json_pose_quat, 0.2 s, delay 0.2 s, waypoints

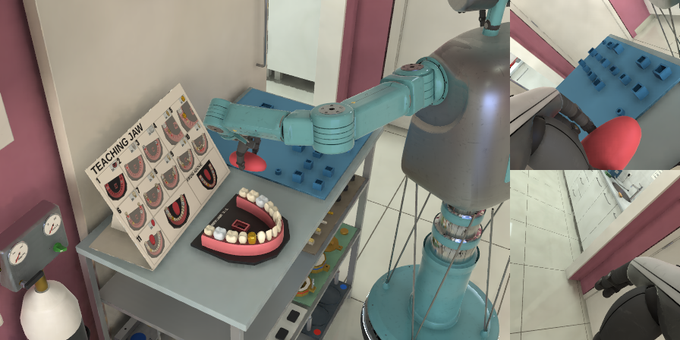R 400 -330 272, 0 0 -100, 98 -20 0, 96, tips 15 -12 123, 21 106 124, 4 106 125. L 265 590 131, 1 -1 -100, -50 87 -1, 31, tips 15 -16 124, 15 -79 125, 6 -44 63. Base. Camera -856 1235 1133, 67 -40 -63, -51 -86 1
{"right": {"position": [0.400, -0.330, 0.272], "rotation": [0.000, -0.774, -0.633, 0.000], "gripper": 0.096, "thumb": [0.015, -0.012, 0.123], "index": [0.021, 0.106, 0.124], "middle": [0.004, 0.106, 0.125]}, "left": {"position": [0.265, 0.590, 0.131], "rotation": [0.002, -0.258, 0.966, -0.003], "gripper": 0.031, "thumb": [0.015, -0.016, 0.124], "index": [0.015, -0.079, 0.125], "middle": [0.006, -0.044, 0.063]}, "base": [0.000, 0.000, 0.000]}

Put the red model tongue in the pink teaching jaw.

{"right": {"position": [0.400, -0.329, 0.272]}, "left": {"position": [0.183, 0.649, 0.131], "rotation": [-0.001, -0.252, 0.968, -0.002], "gripper": 0.016, "thumb": [0.016, -0.030, 0.122], "index": [0.016, -0.065, 0.124]}, "base": [0.000, 0.000, -0.001]}
